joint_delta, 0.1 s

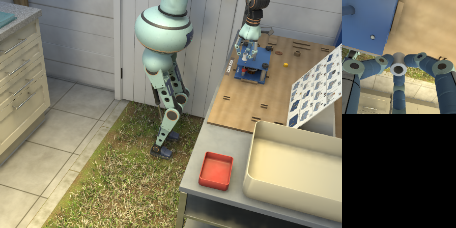R joints 42 38 82 5 57 58, 423 -387 1000, 0 1 -100, -22 -98 -1, 17, tips 0 -17 146, 14 8 145, -14 8 146. Torso joints 310. Base. Camera 460 -1946 1755, -18 79 -59, 96 27 8

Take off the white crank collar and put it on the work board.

R546549459500494649485t500515493i484490491m517488489 B500500500
